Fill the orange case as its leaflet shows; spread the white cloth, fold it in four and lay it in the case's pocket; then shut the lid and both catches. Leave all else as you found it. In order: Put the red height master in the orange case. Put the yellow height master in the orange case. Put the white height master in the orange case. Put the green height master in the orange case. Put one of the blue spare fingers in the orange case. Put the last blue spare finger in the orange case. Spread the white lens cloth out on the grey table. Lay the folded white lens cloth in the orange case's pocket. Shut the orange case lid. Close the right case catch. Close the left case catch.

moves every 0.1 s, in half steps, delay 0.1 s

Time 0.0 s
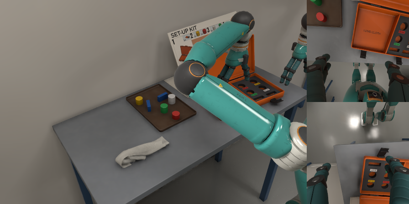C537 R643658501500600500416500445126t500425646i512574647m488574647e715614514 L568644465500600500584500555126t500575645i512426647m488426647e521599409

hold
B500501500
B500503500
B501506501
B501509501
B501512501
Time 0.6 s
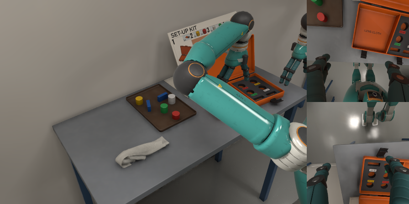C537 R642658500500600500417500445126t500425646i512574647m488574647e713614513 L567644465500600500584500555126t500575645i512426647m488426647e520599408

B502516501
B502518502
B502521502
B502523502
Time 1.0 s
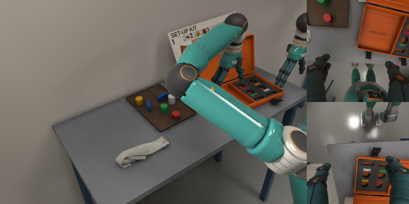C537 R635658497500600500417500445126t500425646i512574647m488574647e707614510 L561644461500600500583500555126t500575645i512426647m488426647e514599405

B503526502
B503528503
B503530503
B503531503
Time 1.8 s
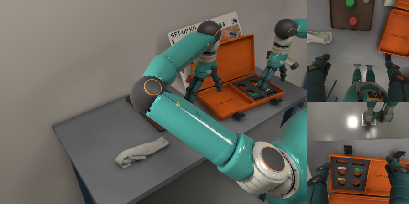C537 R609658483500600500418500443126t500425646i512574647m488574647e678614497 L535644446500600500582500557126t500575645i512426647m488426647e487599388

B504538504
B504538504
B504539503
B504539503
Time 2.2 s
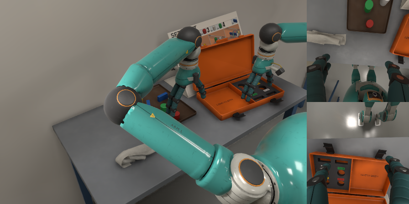C537 R594658476500600500418500442126t500425646i512574647m488574647e666614491 L521644438500600500582500558126t500575645i512426647m488426647e476599380

B504538504
B503538504
B503537503
B504536503
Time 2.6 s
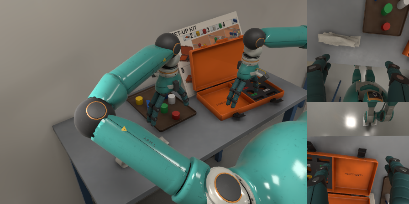C537 R578659467500600500419500441126t500425646i512574647m488574647e650614483 L505644429500600500581500559126t500575645i512426647m488426647e460599370

B504535504
B503534503
B503532503
B503530503
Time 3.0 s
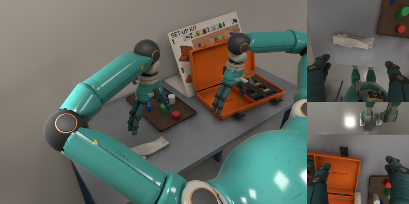C537 R563659459500600500420500441126t500425646i512574647m488574647e635614476 L491644420500600500580500559126t500575645i512426647m488426647e447599361

B503528503
B503526502
B503524502
B502522502
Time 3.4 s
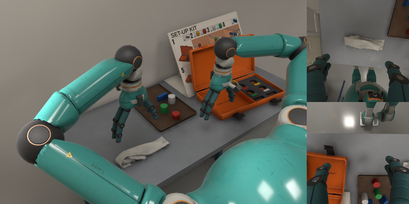C537 R552658452500600500420500440126t500425646i512574647m488574647e623614470 L479644412500600500580500560126t500575645i512426647m488426647e436599353

B502519502
B501516502
B501513501
B501510501
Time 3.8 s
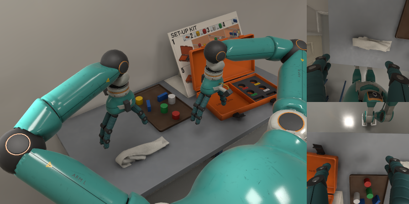C537 R543658448500600500420501439126t500425646i512574647m488574647e614614465 L471644407500600500580500560126t500575645i512426647m488426647e428599348

B501507501
hold
hold
hold
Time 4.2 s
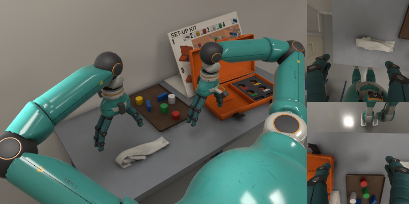C537 R540658446500600500421501439126t500425646i512574647m488574647e611614464 L468644405500600500579500561126t500575645i512426647m488426647e425599346

R476508525t500506500i500494500m500494500
R449516549t500512500i500488500m500488500
R439522559t500511500i500489500m500489500
R442520559t500509499i500490499m500490499
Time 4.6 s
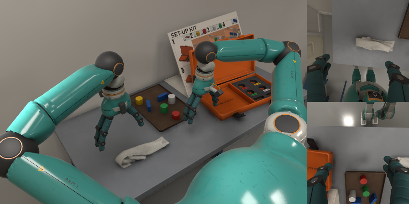C537 R535660451501600500421500439118t500432646i512567647m488567647e607615466 L469644405500600500579500561126t500575645i512426647m488426647e426599346

R443520557500500503500t500507500i500490500m500490500
R443518557t500506500i500489500m500489500e451510511
R442520559t500506500i500488500m500488500e450510509
R446518554t500507500i500489500m500489500e454510507
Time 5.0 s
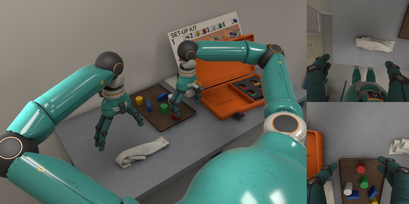C537 R523665464500600499421500439094t500442646i512553647m488553647e596619469 L469644406500600500579500561126t500575645i512426647m488426647e426599346

R467512533t500507500i500489500m500489500
Rt500508500i500488500m500488500
Rt500508500i500488500m500488500
Rt500509500i500488500m500488500
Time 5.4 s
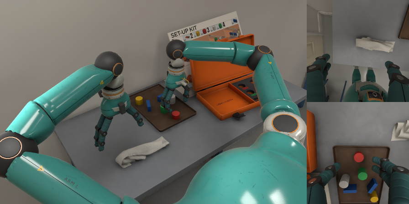C537 R515667472500600500421500439072t500451646i512540647m488540647e589620470 L469644406500600500579500561126t500575645i512426647m488426647e426599346

Rt500509500i500495500m500495500
Rt500511500i500496500m500496500
Rt500512500
Rt500503499i500495499m500495499
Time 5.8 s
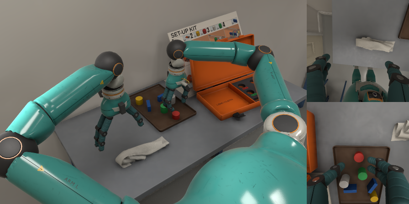C537 R515667472500600500421500439051t500462646i512530647m488530647e589620470 L469644406500600500579500561126t500575645i512426647m488426647e426599346

Rt500513497i500488497m500488497
Rt500505499i500497499m500497499
Rt500513498i500494499m500494499
R498514499t500497501i500506501m500506501
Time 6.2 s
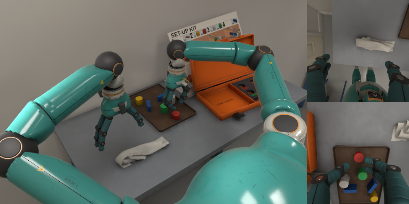C537 R515667472500600500421500439031t500474644i512522645m488522645e589620470 L469644406500600500579500561126t500575645i512426647m488426647e426599346

R500538497
R501552496t500496501i500503501m500503501
R501548498i500500501m500500501
R500534500
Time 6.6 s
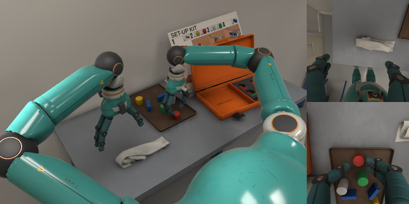C537 R515674471500600500421500439037t500472645i512526646m488526646e590623471 L469644406500600500579500561126t500575645i512426647m488426647e426599346

hold
hold
Rt500503501i500496500m500496500
Rt500504501i500495500m500495500
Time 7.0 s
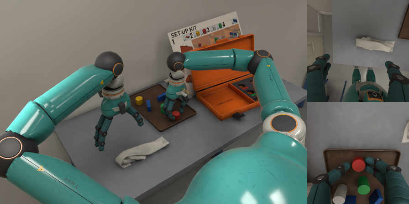C537 R515679471500600500421500439035t500473645i512525647m488525647e590625471 L469644406500600500579500561126t500575645i512426647m488426647e426599346

Rt500504500i500495500m500495500
Rt500506500i500495500m500495500
Rt500509497i500493498m500493498
Rt500520492i500485494m500485494
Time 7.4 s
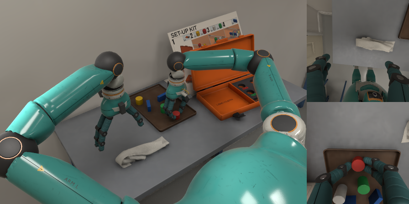C537 R515679471500600500421500439025t500478646i512520647m488520647e590625471 L469644406500600500579500561126t500575645i512426647m488426647e426599346

Rt500526488i500480492m500480492
Rt500522490i500482493m500483493
hold
Rt500521491m500483494
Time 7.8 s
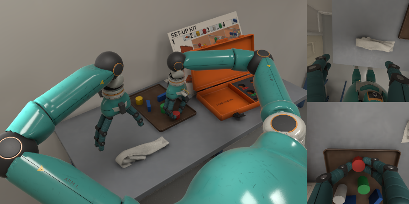C537 R515679471500600500421500439022t500480645i512519646m488519646e590625471 L469644406500600500579500561126t500575645i512426647m488426647e426599346

hold
R502494501
R508460503
R515426509
R542432524
